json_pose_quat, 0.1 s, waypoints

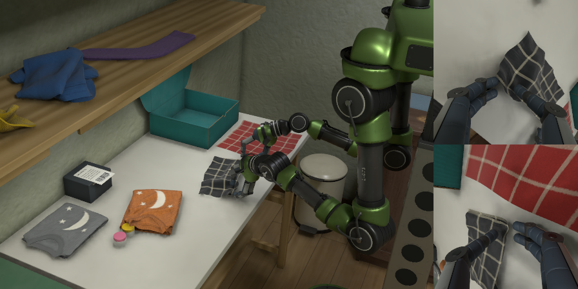R 520 -130 30, 48 12 -87, -76 -44 -48, 24, tips 0 -21 145, 12 20 147, -12 20 147. L 471 79 30, 45 -12 -88, 74 -51 45, 26, tips 0 22 146, 12 -21 147, -12 -21 147. Base. Camera -133 1438 1040, 39 -78 -49, -89 -46 3
{"right": {"position": [0.520, -0.130, 0.030], "rotation": [0.184, -0.828, 0.498, -0.180], "gripper": 0.024, "thumb": [0.000, -0.021, 0.145], "index": [0.012, 0.020, 0.147], "middle": [-0.012, 0.020, 0.147]}, "left": {"position": [0.471, 0.079, 0.030], "rotation": [0.165, 0.850, 0.468, 0.176], "gripper": 0.026, "thumb": [0.000, 0.022, 0.146], "index": [0.012, -0.021, 0.147], "middle": [-0.012, -0.021, 0.147]}, "base": [0.000, 0.000, 0.000]}

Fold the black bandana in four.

{"right": {"position": [0.509, -0.132, 0.036], "gripper": 0.029, "thumb": [0.000, -0.023, 0.145], "index": [0.012, 0.022, 0.147], "middle": [-0.012, 0.022, 0.147]}, "left": {"position": [0.461, 0.077, 0.036], "rotation": [0.147, 0.861, 0.459, 0.165], "gripper": 0.030, "thumb": [0.000, 0.023, 0.146], "index": [0.012, -0.022, 0.147], "middle": [-0.012, -0.022, 0.147]}, "base": [0.000, -0.001, 0.000]}
